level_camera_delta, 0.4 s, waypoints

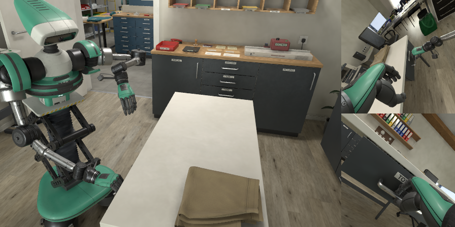R -193 854 837, 60 79 -15, 76 -62 -18, 0, tips 15 42 123, 23 48 123, 4 44 123, -12 45 120, -27 56 109. L -214 588 1129, 13 99 -3, -29 7 95, 41, tips 15 -19 124, 21 -74 125, 4 -75 125, -12 -75 122, -27 -77 109. Base. Camera 1520, 1 47 88, 100 -2 0

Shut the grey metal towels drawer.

R509495496500500500501t504530485i497490495m500497498r500500500l500498499 L500500500500500500501t500500500i500499501m500499500r500501500l500501500 B500500500
